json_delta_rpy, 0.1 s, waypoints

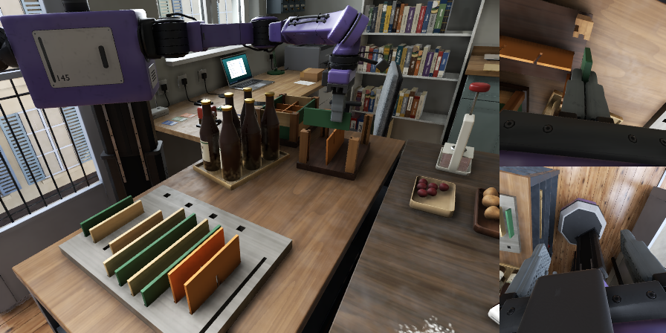R 401 -240 413, 0 0 -100, -35 -94 0, 94. L 323 669 181, 0 -1 -100, 83 -56 1, 6. Base. Camera 1026 356 446, -87 9 -48, 13 99 -4

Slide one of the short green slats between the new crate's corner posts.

{"right": {"position": {"x": 0.9, "y": -0.3, "z": -0.4}, "rotation": {"roll": 0.0, "pitch": 0.1, "yaw": 0.0}}, "left": {"position": {"x": -2.8, "y": 14.2, "z": -8.1}, "rotation": {"roll": 0.6, "pitch": -0.3, "yaw": -2.2}, "grip": 0.00}}
